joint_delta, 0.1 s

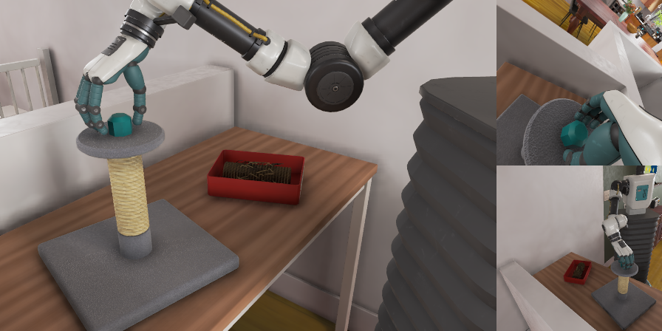R joints 37 13 87 31 -91 -28, 587 -258 296, 0 -1 -100, 84 54 0, 47, tips 15 15 124, 21 78 126, 4 78 125, -13 78 121, -28 80 109. Torso joints 437. Base. Camera 455 419 536, -12 -89 -44, -99 12 1

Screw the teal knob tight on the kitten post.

R581527368641424251501t500500500i500500500m500500500r500499500l500499500 B500500500
